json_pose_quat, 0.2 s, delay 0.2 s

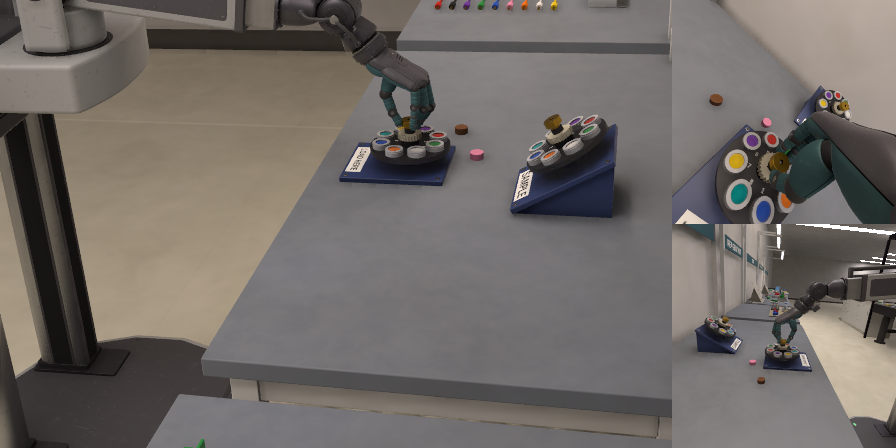R 668 16 92, -1 0 -100, 100 1 -1, 20, tips 15 29 122, 22 66 123, 4 63 123, -12 59 119, -27 61 108. Base. Camera 969 -1818 831, -21 87 -45, 98 20 -7
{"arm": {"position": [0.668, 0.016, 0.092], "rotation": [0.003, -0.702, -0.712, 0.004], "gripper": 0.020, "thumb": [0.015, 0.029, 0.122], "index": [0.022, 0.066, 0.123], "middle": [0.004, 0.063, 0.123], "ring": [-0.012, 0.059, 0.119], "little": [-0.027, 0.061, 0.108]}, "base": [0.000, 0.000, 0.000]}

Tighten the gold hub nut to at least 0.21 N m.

{"arm": {"rotation": [0.000, -0.893, -0.451, 0.006], "gripper": 0.005, "thumb": [0.020, 0.061, 0.107], "index": [0.020, 0.044, 0.116], "middle": [0.004, 0.053, 0.119], "ring": [-0.012, 0.060, 0.119]}}
